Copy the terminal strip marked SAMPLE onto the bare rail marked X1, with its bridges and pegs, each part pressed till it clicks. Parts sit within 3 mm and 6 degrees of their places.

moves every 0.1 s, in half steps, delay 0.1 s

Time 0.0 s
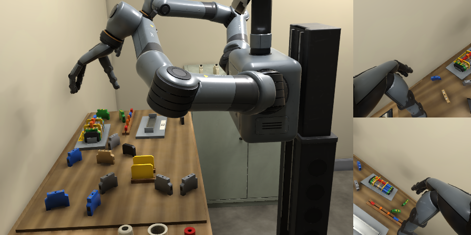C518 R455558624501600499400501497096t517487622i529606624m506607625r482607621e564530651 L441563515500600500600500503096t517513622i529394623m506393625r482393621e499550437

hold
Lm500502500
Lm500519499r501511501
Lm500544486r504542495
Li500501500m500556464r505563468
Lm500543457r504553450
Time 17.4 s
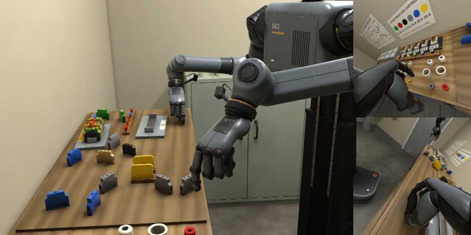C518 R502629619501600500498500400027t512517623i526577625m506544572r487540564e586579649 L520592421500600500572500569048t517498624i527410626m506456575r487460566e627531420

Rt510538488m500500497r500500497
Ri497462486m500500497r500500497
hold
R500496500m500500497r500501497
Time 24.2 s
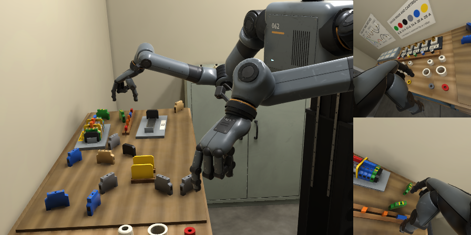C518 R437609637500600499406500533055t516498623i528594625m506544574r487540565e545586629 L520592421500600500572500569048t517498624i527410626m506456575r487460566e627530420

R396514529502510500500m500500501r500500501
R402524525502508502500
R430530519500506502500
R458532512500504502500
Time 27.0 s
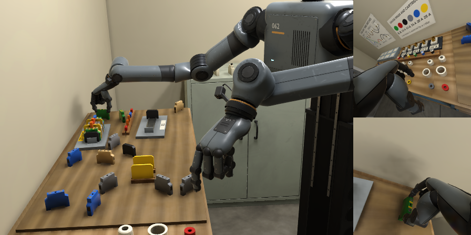C518 R415623642501600499408501540026t516516624i526574625m506544575r487540566e525575619 L520592421500600500572500569048t517498624i527410626m506456575r487460566e627530420

Rt501504500i500495499
Rt501512498i499488497m500500497r500500498
Rt502521496i499483495r500500497
Rt502522496i499481495m500500497
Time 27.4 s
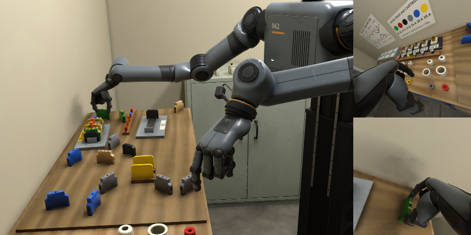C518 R415623642501600500408501540024t516517623i526572625m506544572r487541564e525575619 L520592421500600500572500569048t517498624i527410626m506456575r487460566e627530420

Rt502522496i498480494m500500497r500500497
Rt503521496m500500497r500500497
Rm500500497
R500490500m500500497r500500497
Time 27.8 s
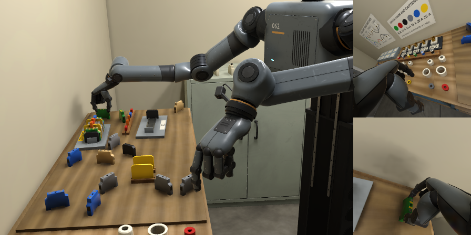C518 R415623642501600500408501540023t514518623i526572625m506544569r487541561e525575619 L520592421500600500572500569048t517498624i527410626m506456575r487460566e627530420

R500468500
R508440498t505520496m500500497r500501497
R524424492500498500500
R550428483500494500500m500500497r500501498
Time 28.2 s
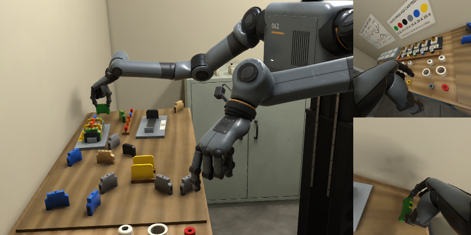C518 R417612641501600500408501540023t515518623i526572625m506544566r487541558e527576622 L519592421500600500572500569048t517498624i527410626m506456575r487460566e627530420

R576444475500492500500
R592464469500490500500e576544533
R598478467500490498500m500501499r500501499
R600486465500490498500
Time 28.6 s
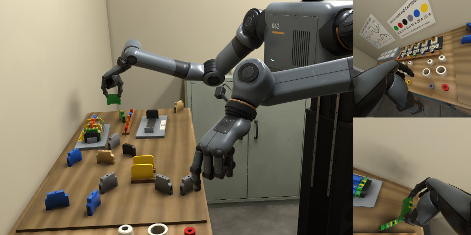C518 R435603636500600500406500534024t516518623i526572625m506544564r487542557e542584628 L520592421500600500572500569048t517498624i527410626m506456575r487460566e627530420

R602490465500490498500
R602494465500488498500 L500500500
R602500465498488498500
R598506465498490498500
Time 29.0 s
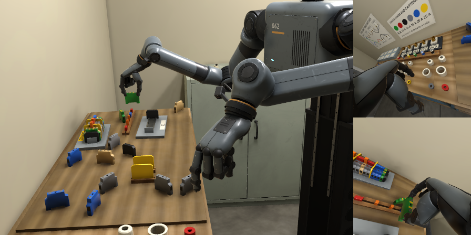C518 R456602629500600500404500526024t516518623i526572625m506545563r486543556e560592630 L520592421500600500572500569048t517498624i527410626m506456575r487460566e627530420

R592512467500490500500
R570522475500492498500
R538532486
R514530494
